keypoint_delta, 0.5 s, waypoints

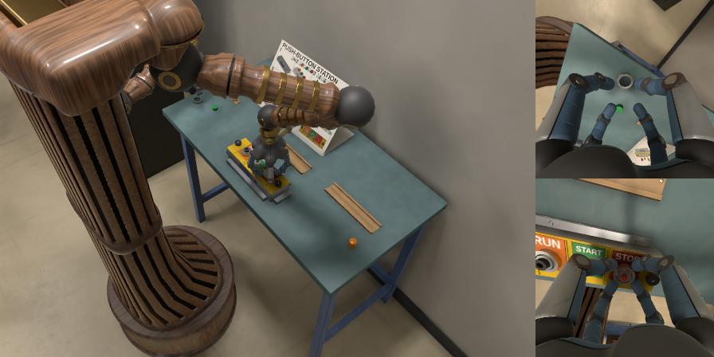R 16 1379 1131, 0 100 0, 7 0 -100, 43, tips 0 -32 179, 31 0 179, 0 31 179, -32 0 179. L -302 1371 1601, 0 100 0, -42 0 91, 56, tips 0 38 178, 38 0 178, 0 -38 179, -38 0 179. Base. Camera 1458, 1 78 62, 100 -1 0

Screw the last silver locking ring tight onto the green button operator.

R500500501530499471470499526t500506498i491500498m500491497r509500498 L500500500498500505502500496i500500500m500500500r500500500
